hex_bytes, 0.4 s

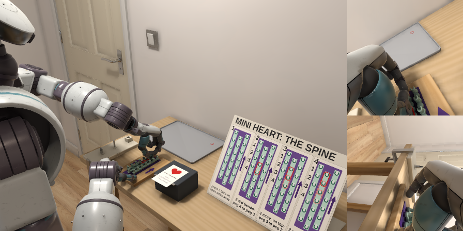R -228 802 1148, 53 62 58, -71 -6 71, 43, tips 13 15 152, 22 103 153, 8 55 93. L -121 790 1263, 7 100 0, -69 4 -72, 0, tips 25 -48 134, 29 -64 136, 9 -55 85. Camera 832, -2 44 90, 100 5 0

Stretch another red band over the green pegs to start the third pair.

800800800800800800A858008008008008008008008008007FF8887F9800800800FFF800800800800800800800800800
